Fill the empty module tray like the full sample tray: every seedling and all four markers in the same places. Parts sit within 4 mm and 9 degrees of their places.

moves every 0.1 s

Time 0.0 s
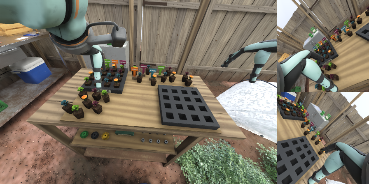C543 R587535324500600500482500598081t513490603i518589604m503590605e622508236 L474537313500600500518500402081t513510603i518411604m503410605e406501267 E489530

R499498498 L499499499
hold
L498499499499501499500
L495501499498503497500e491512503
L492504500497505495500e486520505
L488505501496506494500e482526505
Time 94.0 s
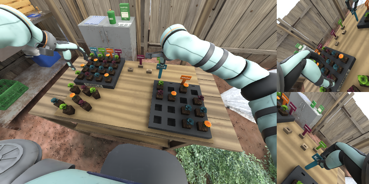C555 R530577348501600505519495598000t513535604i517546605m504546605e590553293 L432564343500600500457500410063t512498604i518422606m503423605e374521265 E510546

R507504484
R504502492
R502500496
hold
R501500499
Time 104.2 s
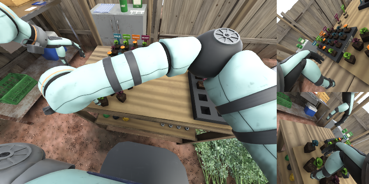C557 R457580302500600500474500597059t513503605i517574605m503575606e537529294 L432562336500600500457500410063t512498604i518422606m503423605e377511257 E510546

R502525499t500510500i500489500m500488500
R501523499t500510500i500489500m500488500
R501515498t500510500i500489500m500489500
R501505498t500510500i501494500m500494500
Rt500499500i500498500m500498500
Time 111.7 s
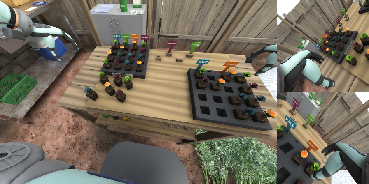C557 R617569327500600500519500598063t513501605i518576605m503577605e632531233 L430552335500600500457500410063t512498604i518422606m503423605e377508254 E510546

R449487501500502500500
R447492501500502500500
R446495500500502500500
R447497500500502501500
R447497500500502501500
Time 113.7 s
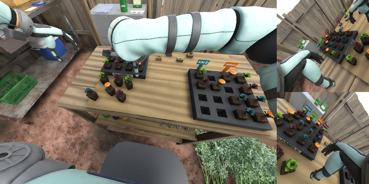C557 R498571330501600500538500593064t513501605i518578605m503577605e562522296 L430552335500600500457500410063t512498604i518422606m503423605e378508254 E510546

R449507500500502501500
R451507500
R460508500501501501500
R470508499
R484505499
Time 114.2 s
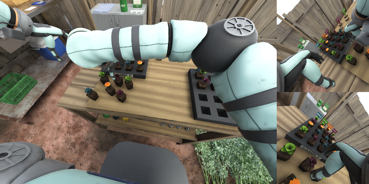C557 R473576331501600500541500591064t513501605i518578605m503577605e537526294 L431552335500600500457500410063t512498604i518422606m503423605e378508254 E510546

R495502500
hold
hold
hold
hold
hold
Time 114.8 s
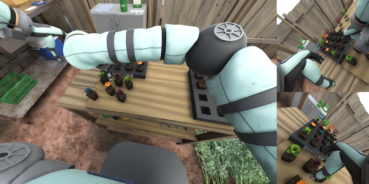C557 R472577331500600500540500591064t513501605i518578605m503577605e536527294 L431552335500600500457500410063t512498604i518422606m503423605e378508254 E510546

hold
R502499498 L500498499
hold
L500498498
hold
hold
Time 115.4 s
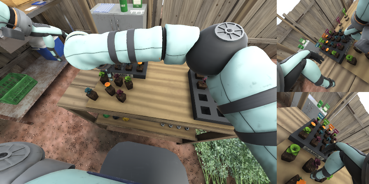C557 R472577331500600500540500591064t513501605i518578605m503577605e536527294 L430552335500600500457500410063t512498604i518422606m503423605e378508253 E510546

R501509498t500502500i500497500m500497500e499512502
R501521498500501500500t500508500i500492500m500492500
R501525498t500511500i500488500m500488500
R501523498t500511500i500488500m500488500
R501515498t500510500i500488500m500488500
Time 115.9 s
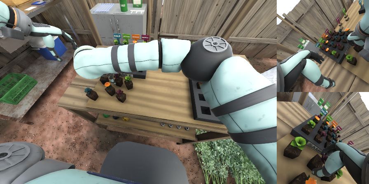C558 R472587330500600500541500591043t513511605i518566605m503566605e536534294 L430552335500600500457500410063t512498604i518422606m503423605e378508253 E510546

R501505498t500510500i500495500m500495500
Rt500505500i500495500m500495500
R501496499t500501499m500499499
R501487499t500504499i499494499m500497499
R501476499t500509498i499494498m500497499
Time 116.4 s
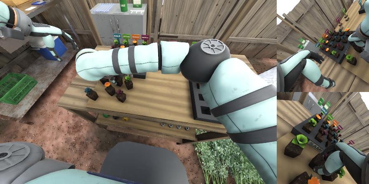C558 R472588330500600500541500591032t513515605i518560606m503560605e536533294 L430552335500600500457500410063t512498604i518422606m503423605e378508253 E510546

R501463498
R505454498500498500500t501511498i500493498m500495499
R520457496500494500500i500493499
R536466495500489500500e544488507
R546475494500486500500
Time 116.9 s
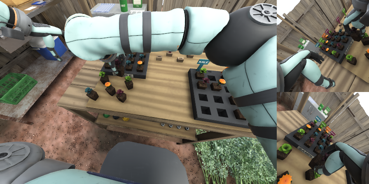C557 R480567329500600500533500595029t513517604i518558605m503558605e547522295 L430552335500600500457500410063t512498604i518422606m503423605e378508254 E510546

R551481493500484500500
R551486493499483500500
R549489493499483499500e559516496
R547490493500482499500e555524493
R545492493500482499500
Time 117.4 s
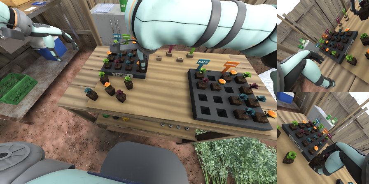C557 R506559326499600501501500600029t513517604i518558605m503558605e580527294 L430552335500600500457500410063t512498604i518422606m503423605e378508253 E510546

R544494494500482499500
R543495494499482499500
R542495494499482500500
R541495494499482500500e538526477
R540496494500482499500e532527477
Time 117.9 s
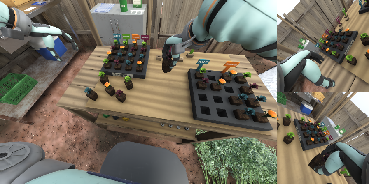C558 R526557323500600500470500595029t513517604i518558605m503558605e604540283 L430552335500600500457500410063t512498604i518422606m503423605e378508253 E510546

R540497494500482499500
R540498494499482500500
R540498494499482500500
R540498494500482500500
R540498494500482499500e516516477
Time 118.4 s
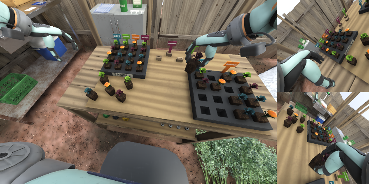C557 R550556320499600500436499577029t513517604i518558605m503558605e619550268 L430552335500600500457500410063t512498604i518422606m503423605e377508253 E510546

R541499494500482499500e513514480
R542501494499482500500e512511480
R543502494499482500500e510508482
R545502494500482499500e508505483
R547504493500482499500e508502484
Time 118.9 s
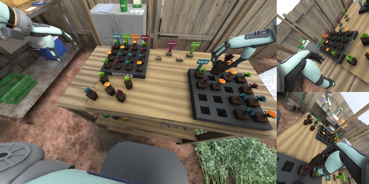C557 R571556317499600500416499554029t513517604i518558605m503558605e625555256 L430552335500600500457500410063t512498604i518422606m503423605e377508253 E510546

R549507493499482499500e507501486
R550511493499484499500e505502488
R547516494500485499500
R538526494500487499500
R527535495499490499500
